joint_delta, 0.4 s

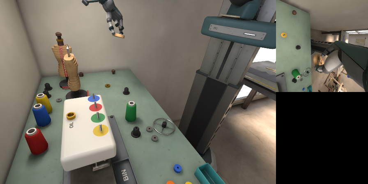R joints 44 57 63 92 113, 454 -348 342, 21 57 -80, -93 -12 -34, 21, tips 15 22 124, 15 70 125, 6 45 64. Torso joints 867. Base. Camera 854 249 478, -58 -61 -54, -75 65 7

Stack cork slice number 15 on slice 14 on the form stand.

R500500499500500485t500506499i501493499m500500500 B623495447
